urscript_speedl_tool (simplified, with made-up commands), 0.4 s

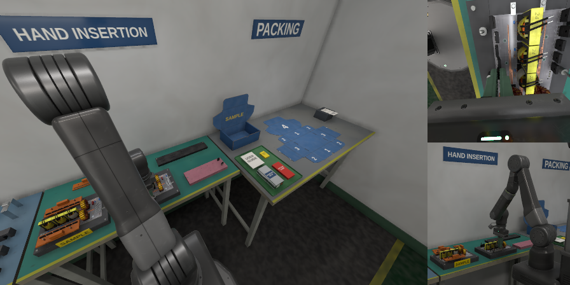R -303 638 417, 0 100 0, -52 0 86, 4. Base. Camera 701, 0 62 79, 100 0 0

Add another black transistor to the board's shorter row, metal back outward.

speedl(in_tool([-0.001, 0.002, 0.006, 0.00, 0.00, 0.00]), a=5)
rq_move(254)
set_base([0.000, 0.000, 0.000])
